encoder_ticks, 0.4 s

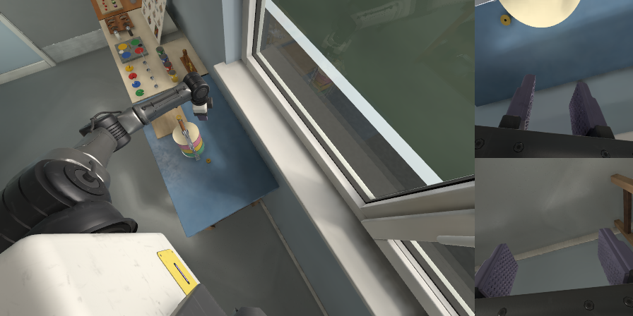R joints -36 29 -95 93 -41 -72 135, -288 -111 166, 0 0 -100, 42 91 0, 94. L joints 7 49 -12 89 47 -88 -36, 429 501 286, 1 4 -100, 69 73 4, 42. Torso joints 678. Base. Head 46 69. Camera 199 40 1001, 25 26 -93, 72 -69 0
1635,2376,971,3102,1583,1224,3585,94,2130,2601,1916,3065,2579,1048,1638,42,678,0,0,2048,2576,2831

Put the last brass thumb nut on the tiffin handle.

1635,2376,971,3102,1583,1225,3585,94,2174,2522,1912,3067,2502,996,1861,42,678,0,0,2048,2575,2831
